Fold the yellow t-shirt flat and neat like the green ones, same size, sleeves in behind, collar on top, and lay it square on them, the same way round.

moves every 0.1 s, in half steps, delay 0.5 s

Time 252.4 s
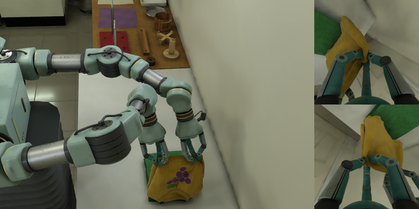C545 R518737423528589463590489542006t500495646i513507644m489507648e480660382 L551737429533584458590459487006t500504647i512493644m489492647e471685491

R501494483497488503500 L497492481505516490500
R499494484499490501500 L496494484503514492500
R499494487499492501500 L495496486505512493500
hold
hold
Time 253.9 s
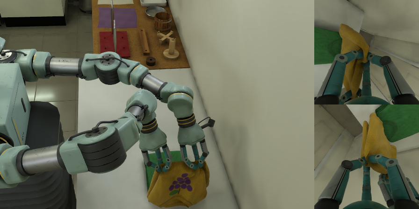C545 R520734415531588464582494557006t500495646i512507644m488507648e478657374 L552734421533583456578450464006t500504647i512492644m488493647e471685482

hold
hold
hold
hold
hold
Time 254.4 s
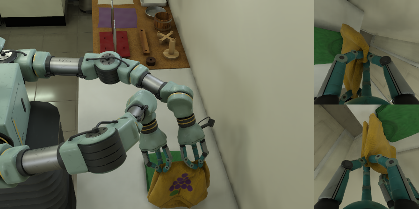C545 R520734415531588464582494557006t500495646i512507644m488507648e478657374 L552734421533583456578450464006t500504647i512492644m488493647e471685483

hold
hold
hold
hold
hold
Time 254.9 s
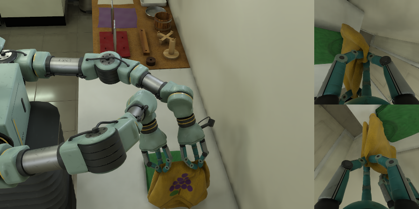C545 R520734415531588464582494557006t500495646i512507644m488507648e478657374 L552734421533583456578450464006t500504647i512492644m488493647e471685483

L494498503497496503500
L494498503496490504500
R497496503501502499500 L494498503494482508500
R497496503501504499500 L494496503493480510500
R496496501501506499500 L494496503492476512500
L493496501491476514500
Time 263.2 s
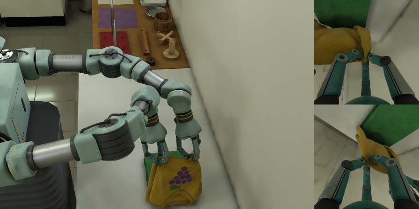C545 R519746432524590463593489535006t500495646i513507644m489507648e483668391 L551747439530586459563514576005t500504647i513494644m490491647e471690497

hold
hold
hold
L496498498
L497498497
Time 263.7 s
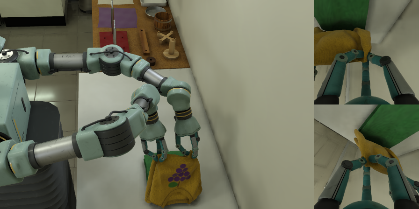C545 R518748435523590463593490535006t500495646i513507644m489507648e483669394 L551748441530586459565513575005t500504647i513494644m490491647e471690500

hold
hold
hold
hold
R495506507 L494504511501504499500
R494514517499502501500 L492512518502508496500
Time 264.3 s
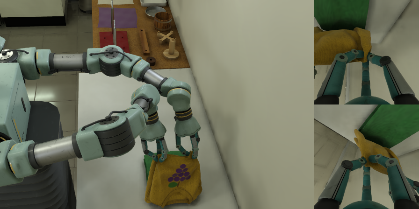C545 R518748435523590463593490535006t500495646i513507644m489507648e483669394 L551748441530586459565513575005t500504647i513494644m490491647e471691499

R492520524 L492518527502510496500
R493520525 L490520528500512497500
R493520525 L492520529500512497500
R493522525499502499500 L490520525500512497500
R492522524 L492520524502512496500
R492524524 L492522524502512496500
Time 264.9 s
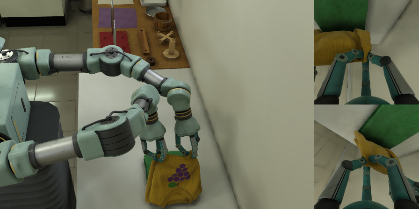C545 R518750437522590462594491534006t500495646i513507644m489507648e483671397 L550750443529586458568512572005t500504647i513494644m490491647e471692502

R493524522500502500500 L490522525502512496500
R492526524 L490524525500512494500
R491526522 L489526524502514493500
R491526522499502499500 L491528522500516492500
R492528521 L492528524500518492500
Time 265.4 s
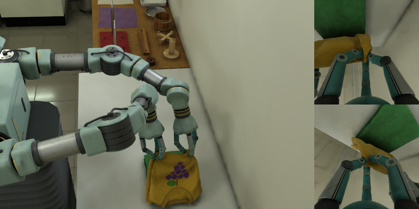C545 R516756443522589461594491533006t500495646i513507644m489507648e483676403 L549756449527586456575510565005t500504647i513494644m490491647e470696506

R491530519497504500500 L491530522500518492500
R492528521e496540531 L491530522500516492500
R491530519 L492528521502516490500
R491530519500502500500 L491530519502516490500
R492530518501504499500 L492528518502516490500
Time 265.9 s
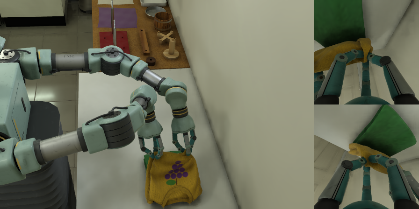C545 R515762448522589460594491532006t500495646i513507644m489507648e482681410 L548762455526584453582505556005t500504647i513493644m490491647e469701512

R492528518 L491530517502516493500
R492528515500502497500 L492528515502516493500
R492528512499502499500 L491528514502518490500
R492526512499504499500 L491526514502516490500
R494524511 L494522514502516490500
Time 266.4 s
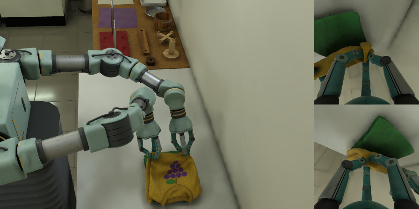C545 R514770453520589459595492529006t500495646i513507644m489507648e481688416 L547770460526583451589499545005t500504647i513493644m490491647e467706516

R495520510500502497500 L494522511502516493500
R497520506 L495518507502514493500
R496516504 L494516505502510493500
R496514504 L494512503500506494500
R497512503500500500500 L494510503500504494500
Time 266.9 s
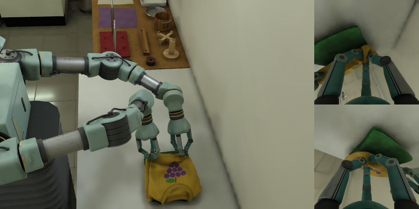C545 R513776457520588458596491527006t500495646i513506644m489507648e479694421 L546776463525582448594492533005t500504647i513493644m490492647e466712517

R497510503 L494510503502506496500
R497508500 L494510503502506496500
hold
hold
hold
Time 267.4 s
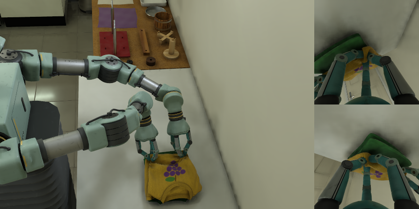C545 R512781458521588458596490527006t500495646i513506644m489507648e478698423 L546780465525581447596488526005t500504647i513493644m490492647e465715517

hold
R499500499 L496502498
R499502499 L494504500
R497504500 L496506501
R497504503 L494508503
R496506504 L494510505
R496508504 L494510505
R496508504 L494512505
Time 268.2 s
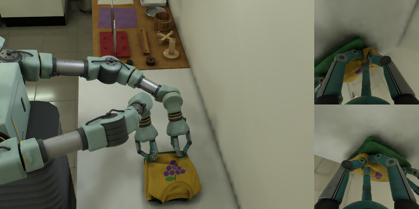C545 R512782459521588458596490527006t500495646i513506644m489507648e478699424 L546781465525580446596486523005t500504647i513493644m490492647e465716516

hold
hold
hold
hold
hold
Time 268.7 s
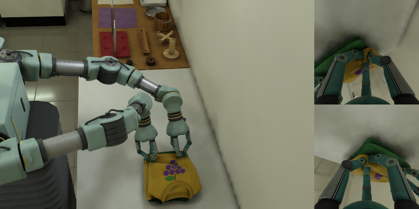C545 R512783459521588457596490527006t500495646i513506644m489507648e477700425 L546782466525580446596485523005t500504647i512493644m490492647e465717517

Rt500513492i485493492m521487486 L494510503t500486491i486508492m518513487
R497504500t500501496i494497497m510494493 Lt500498496i494503497m508507494
R497504503t500487500i503503501m497501498 L494510505t500513499i504498501m496499498
Rt500483500i506505502m492504499 Lt500517500i507495503m491496500
Rt500483502i507506503m492506500 L497506506t500517501i510494504m491494501
R497500500t500486502i508506503m493505500 L496502504t500512500i512494504m493495501
R497498500t500490501i508505503m495504500 L494500503500500500500t500503500i514494505m495496501
Rt500492501i508505503m498502500 Lt500498500i515494505
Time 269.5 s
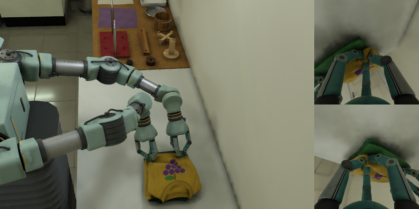C545 R512783460521588457596490527007t500493645i513506644m488507647e477700426 L545782466525580446596486523006t500507646i512494644m489493646e465717517

R497498500t500498500i504501502m501500500 Lt500496500i503500502m504502499
R499498501t500509498i494495498m509495497 L494502503t500492497i494505497m513507495
R497496508503500500500t500516495i486490493m516490493 L494500508503500500500t500488495i486509493m519511491
R495496513506502500500t500518493i482488489m519489490 L494496514506500500500t500492497i491506496m512507495
R494494520508502500500t500508497i491495495m509495496 L492492521510500502500t500499500i498501500m503502499
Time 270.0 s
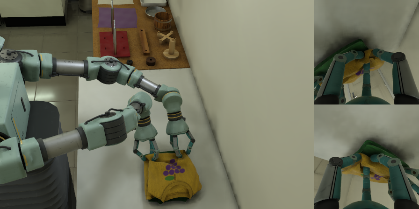C545 R512783461521588458596490527032t500473646i517511645m478512646e477701426 L545783468525581446596486523029t500525646i514491644m478487647e465717518

R491492522508500500500t500497502i501502502m500502501 L490492525511498503500t500503502i501499502m501499501
R490490525510500499500t500495503i503503503m498503502 L492490527511498503500t500503502i502498502m500499501
R492488527511500500500 L492488527513498502500i501499501
R493486528513500499500 L492484527514500503500
R493482525513500499500 L490482525515500505500m501499500
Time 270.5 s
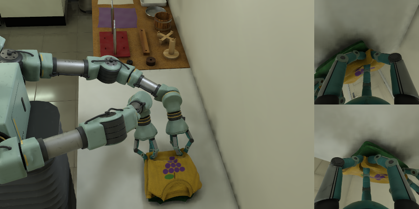C545 R512783463520589459596490526009t500486642i509504642m488505642e476701427 L545783470524582448596486522011t500515643i509495642m487494643e464716519

R492478524513500499500 L491478522515500505500i501499501m500499501
R494476520514502501500t500499501i501501501m499501501 L491474519517498504500t500501500
R492472518514502501500 L492472518517498504500
R492470515514502501500t500499501m499501501 L492468518515498505500
R492468512514500501500 L492466515515500505500
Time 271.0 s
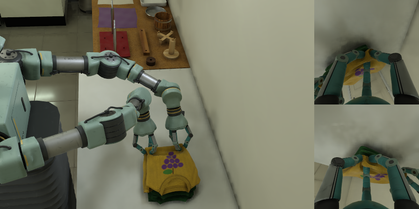C545 R510781470520592466596488525017t500482645i513507645m485508645e476700428 L544782476523587456597486522016t500519646i511494645m486492645e465711521

R494466511514500501500 L494464511514500503500i501500500
R494464508513500499500t500497501i506503501m497502501e511494482 L494464505515500502500
R494464505511500500500e509492481 L493464504514500503500t500503501i507496501m495497501e505484485
R496464501511500500500m497502501 L494462503514500503500e509468478
R494466500510500499500t500499500 L494464503511498503500
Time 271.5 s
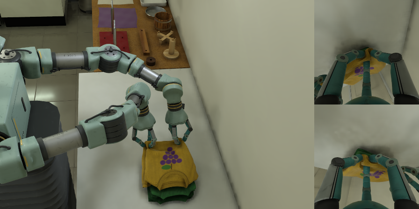C545 R509776475520595476596486523020t500480646i514508646m484509646e478696425 L543776482520592467597487522018t500519646i512493646m485491646e465704522

R496470498508502500500 L497466500510498502500
R494472497508500500500 L494470497508500503500
R497480497 L494480497
R496490498503500500500 L496490498503500500500
hold
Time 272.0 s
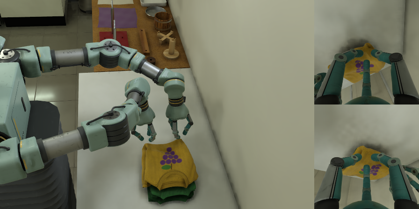C545 R508769477520597485596484521028t500478647i519511647m481511647e480692419 L542769484518596477597487520027t500522646i518490646m481489647e466696520

hold
L496498498
hold
hold
R497498494 L496498496
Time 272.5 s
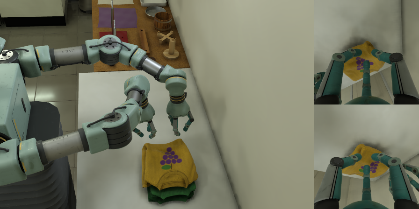C545 R508765477520597489596483520029t500477647i519511647m481511647e481690417 L542765484517597481597487520029t500522647i519489647m480489647e467692519

L495498494
R497498494
L496498496
hold
hold
hold
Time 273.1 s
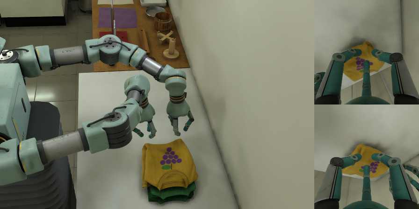C545 R508765477519597489596483520029t500477647i519511647m481511647e481690416 L542765484517597481597487520029t500522647i519489647m480489647e467692519

R502496490500506500500t500492500i507504500m493504500 L496494504
R504494483503512500500t500484500i514508500m486508500 L494494511501500501500
R508494476503518500500t500477500i520512500m480512500 L492492521
R510494475503520500500t500475500i523513500m477513500 L492492524500498503500
R508494473503520500500t500474500i524514500m476514500 L492490527
R510494472504522502500t500477499i521512499m479512499 L492488529
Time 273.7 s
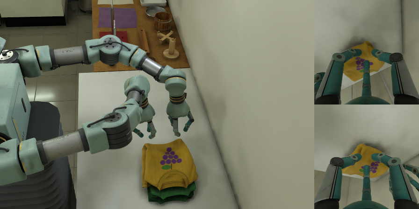C545 R508765477519597489597483519032t500476647i521512647m479512647e481690416 L542765484517597481597487520029t500522647i519489647m480489647e467693519

R511494471504524502500i514508499m486508499 L490488534499498501500
R511494471504528502500 L490488534
R513494469504528502500t500498500 L489488535500498503500
R513494469506530500500 L489488535
R514496468506530500500 L489488535500498503500
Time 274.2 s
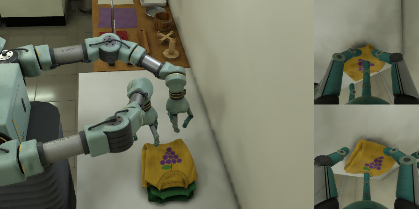C545 R510764472517598488598483504107t500438647i553530647m447531647e483690412 L541764490515597481597489521029t500522647i519489647m480489647e466692522

R514496468506532500500 L490490536500498503500
R515498470504532502500 L490488536500498503500
R515498470504532502500 L490488536
R514500471504534502500 L489488535500498503500
R514500471506534500500 L489490532
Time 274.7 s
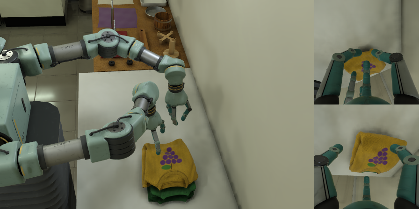C545 R514763465514598489597484481122t500431647i559534647m441534647e484690406 L540762498514597481597490522029t500522647i519489647m480489647e463690527

R515502472506534500500 L490490528
R515502472506534500500 L490490525
R515504475504534502500 L492490521500498503500
R515504475504536502500 L492492518
R515506478506534500500 L495494510
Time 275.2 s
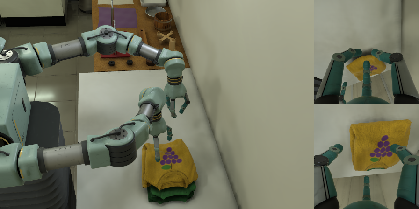C545 R517764459510599489589487456122t500431647i560534647m441534647e486692401 L538760507512597481597492524029t500522647i519489647m480489647e462690531

R515506478506534500500
R514508479506534500500
R512508481507534502500
R512508484507534502500
R513508485506532500500
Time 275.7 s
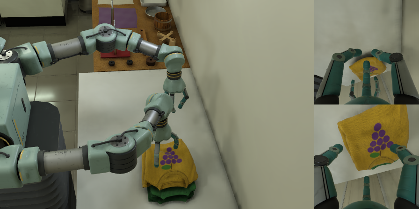C545 R521765454506599491574489434122t500431647i560534647m441534647e486694397 L537759512511597481597494525029t500522647i519489647m480489647e461689533

R512510486504530502500
R512510486504530502500
R512510489504530502500
R510510491504528499500
R509510492504526499500
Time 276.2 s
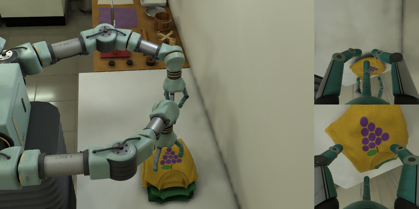C545 R525768451503600494554494416122t500431647i560534647m441534647e487697394 L537759512511597481597494525029t500522647i519489647m480489647e461689533

R509510492504524499500
R507510493504522502500
R506508495504522502500
R504508496503520500500
R504506496503516500500
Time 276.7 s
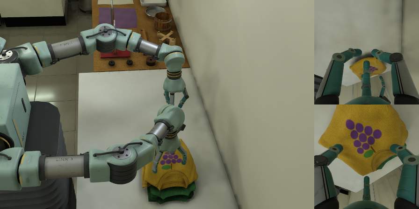C545 R528771449501600497534497406122t500431647i560534647m441534647e487701393 L537759512511597481597494525029t500522647i519489647m480489647e461689533

R502504496501510499500
hold
hold
R496498498500500500500
hold
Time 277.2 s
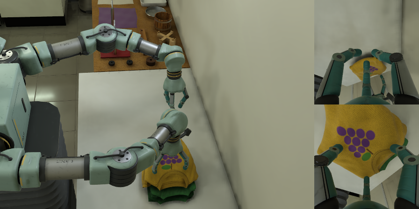C545 R530773448500600499518499402122t500431647i560534647m441534647e487703393 L537759512511597481597494525029t500522647i519489647m480489647e461689533

hold
R499508499
R499520499
R497530497
R497528497
R496524496e495530513
R497520497
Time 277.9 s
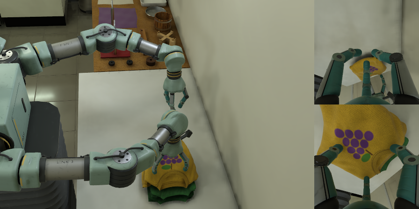C545 R530774448500600499516499401122t500431647i560534647m441534647e487704393 L537759512511597481597494525029t500522647i519489647m480489647e461689533

R496518498
R496518498
R496514498
R496512496
R496512496
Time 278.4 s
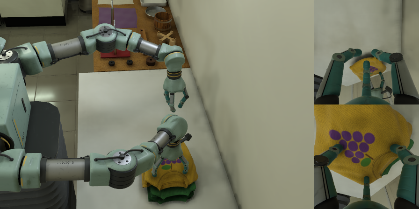C545 R530780448500600499516499401122t500431647i560534647m441534647e486709394 L537759512511598481597494525029t500522647i519489647m480489647e461689533

R496514496
R497512494i499500501
R498512491
R499512487
R499512484i499499501
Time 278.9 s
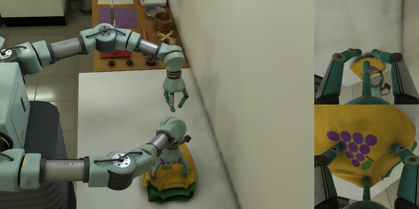C545 R530782448502600499516499401123t500431647i560535646m440535646e486710394 L537759512511597481597494525029t500522647i519489647m480489647e461689532

R502512482t500501500m501500501 L497498497
R502512479i499500501
R502512479
R501512477i500503501
R501514480t500502501i500505501
R501514480t500503501i501507501m502502500
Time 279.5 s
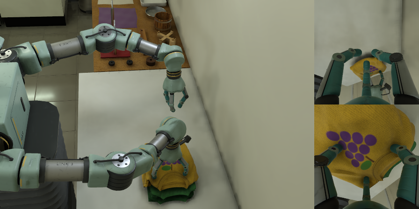C545 R531782448502600499516499401123t500430646i560533646m440534646e486710394 L537759512511597481597494525029t500522647i519489647m480489647e461689532

Ri501508501
Ri501509500
Ri500509499
Ri500509499m501502500
Rt500503500
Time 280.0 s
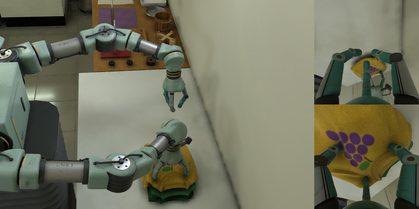C545 R532782445502600499517499401121t500430646i559529647m440533647e486710392 L537759512511597481597494525029t500522647i519489647m480489647e461689532

Ri498505500
R496510490t500504501i498502501
Rt500505501i497500501
Ri497499501
Rt500504501i499498501
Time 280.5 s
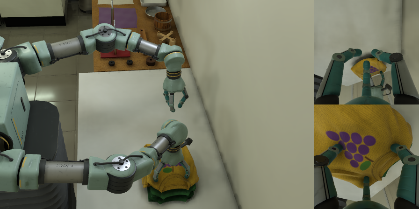C545 R532782445502600500516499401125t500430647i561537646m440534647e486710391 L537759512511597481597494525029t500522647i519489647m480489647e461689532

Rt500506501i495494502m506497501
Rt500509502i490491503m511494502
R498508489t500513502i485489503m515492502
R499506487t500511501i487491502m513493501
R499506484t500508500i490493501m509496500
R498506486t500504500i494497500m504499500
R498506486i496499500m501500500
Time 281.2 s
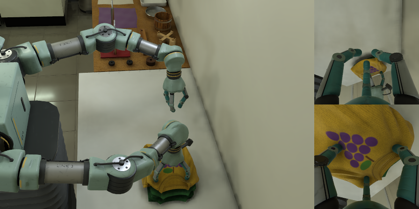C545 R532782444501600500516500401122t500431647i561537647m442533647e486710391 L537759512511597481597494525029t500522647i519489647m480489647e461689532

R498504486t500503500
R499502484t500504500
R501502483i498499500
R501502483m500502500
R501502483m500502499
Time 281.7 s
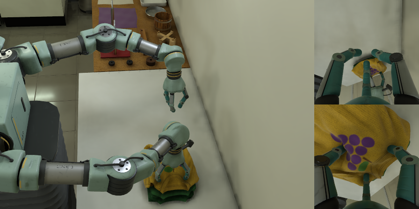C545 R533782443501600500516500401105t500437647i554531647m451527648e486710390 L537759512511597481597494525029t500522647i519489647m480489647e461689532

R501500483
R502500482
R502502482t500504500
R502502485
R502502485
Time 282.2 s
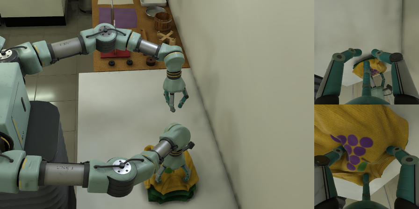C545 R533782440500600500516500401103t500438647i552530647m451526647e486710388 L537759512511597481597494525029t500522647i519489647m480489647e461689533

R501502483
R501502483i500500499
R501502483
hold
Rt500504500m501501500
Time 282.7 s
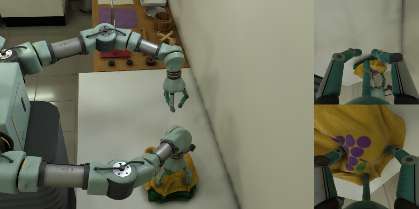C545 R534782438500600500516500401103t500439647i552530647m451527647e486710387 L537759512511597481597494525029t500522647i519489647m480489647e461689533

Ri499500500
hold
hold
hold
hold
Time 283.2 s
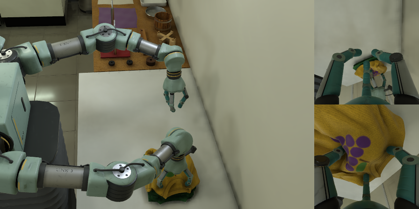C545 R535782436500600500516500401102t500439646i552530646m451527646e487710385 L537759512511597481597494525029t500522647i519489647m480489647e461689533

hold
hold
Rt500503500i500500501m500501500
Rt500498501i504502501m495504501
Rt500492500i508505500m490507500
Rt500490500i509505499m488508500
R497502497t500490499m489508499
Rt500492500m491506499
Rt500494499m494505499
Ri501501500
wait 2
R494500500
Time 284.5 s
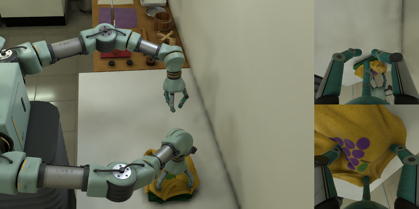C545 R535783435500600500516500401124t500430647i561535646m439535647e487710385 L537759512511598481597494524029t500522647i519489647m480489647e461689532

Rm500500499
hold
R496500501t500499500m500499500
Rm501499500
R494498503
Rt500499500
Rt500500501m501499501
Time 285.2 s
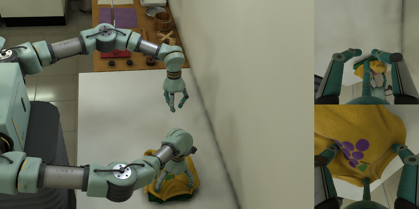C545 R535783436500600500516500401130t500427646i562536646m436537646e487710385 L537759512511598481597494525029t500522647i519489647m480489647e461689533

R496498501
Rm501499501
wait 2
R496490501m501499500
R496480501t500499499
R496468501
R494462500500500497500
R496458498t500501500m499500500
R494456497500500497500
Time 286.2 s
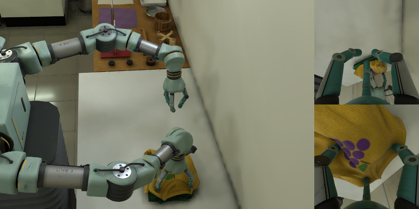C545 R535782436500600500516500401128t500428647i562536646m438536647e487709385 L537759512511598481597494525029t500522647i519489647m480489647e461689533

R497454500
R496456501500500497500
R496458501
R493460501500500497500
R493462501
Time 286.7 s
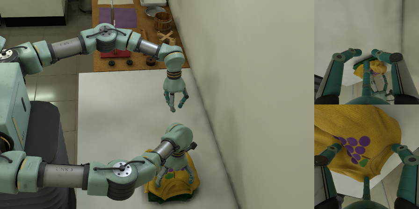C545 R535776436501600500516500401127t500428646i562536646m438535647e487705384 L537759512511597481597494525029t500522647i519489647m480489647e461689533

R493466501500500497500
R496470501
R496474501501500499500
R496476501501500499500
R493482501
